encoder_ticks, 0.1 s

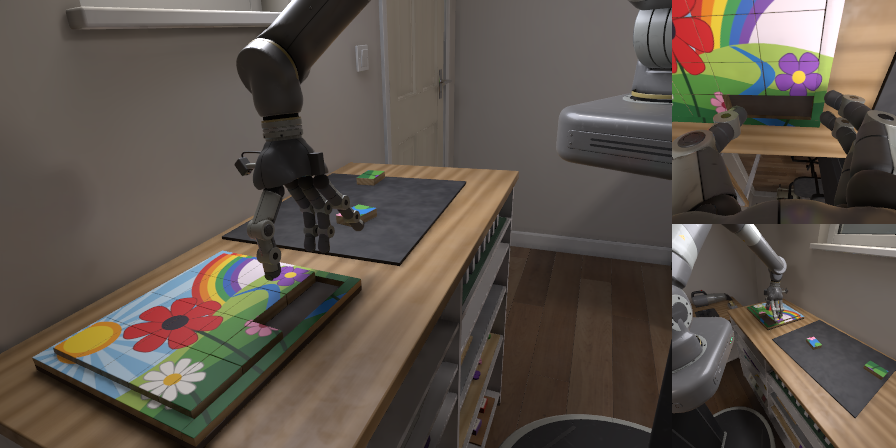R joints -84 51 -30 87 21 64 87, 300 566 89, -13 4 -99, 40 -91 -9, 102, tips 0 -64 176, 30 61 178, 0 61 178, -30 125 157. Torso joints 845. Base. Camera -306 838 385, 81 -46 -36, -52 -85 -8
1093,2628,1704,3039,2292,2777,3035,102,0,-64,176,30,61,178,0,61,178,-30,125,157,845,0,0,2048

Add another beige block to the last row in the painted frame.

1134,2604,1691,3094,2277,2761,2991,103,0,-64,176,30,62,178,0,61,178,-30,125,157,845,0,0,2048
